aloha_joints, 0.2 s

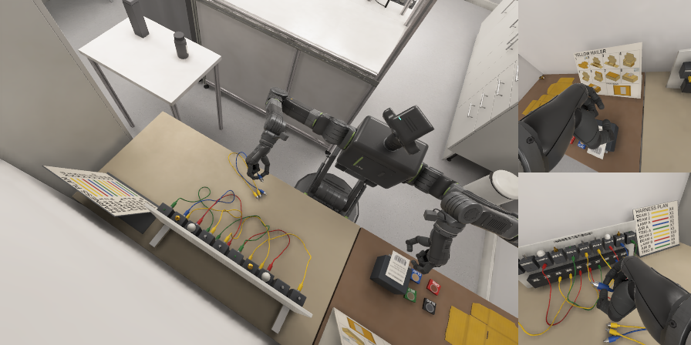R joints 135 101 -96 125 -101 60 -102, 458 -394 219, 48 53 -70, 80 -59 10, 1, tips 17 34 106, 18 56 108, 6 45 62, -10 43 56, -22 42 51. L joints 147 44 -92 108 -88 100 -79, 471 176 321, 16 -22 -96, -82 -58 0, 12, tips 17 -28 107, 17 -66 108, 6 -43 74, -10 -40 66, -21 -39 59. Torso joints 173. Base. Camera 848 -255 1105, -42 -16 -89, -51 85 9
[2.560, 0.765, -1.610, 1.883, -1.539, 1.743, -1.381, 0.12, 0.017, -0.028, 0.107, 0.017, -0.066, 0.108, 0.006, -0.043, 0.074, -0.010, -0.040, 0.066, -0.021, -0.039, 0.059, 2.356, 1.759, -1.678, 2.181, -1.766, 1.056, -1.781, 0.01, 0.017, 0.034, 0.106, 0.018, 0.056, 0.108, 0.006, 0.045, 0.062, -0.010, 0.043, 0.056, -0.022, 0.042, 0.051, 0.173, 0.000, 0.000, 0.000]

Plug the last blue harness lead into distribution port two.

[2.562, 0.765, -1.609, 1.882, -1.539, 1.743, -1.381, 0.13, 0.017, -0.028, 0.107, 0.017, -0.066, 0.108, 0.006, -0.044, 0.073, -0.010, -0.040, 0.065, -0.021, -0.039, 0.059, 2.465, 1.708, -1.604, 2.111, -1.684, 1.152, -1.786, 0.00, 0.020, 0.053, 0.095, 0.023, 0.038, 0.096, 0.006, 0.045, 0.062, -0.010, 0.042, 0.056, -0.021, 0.041, 0.052, 0.173, 0.000, 0.000, 0.000]
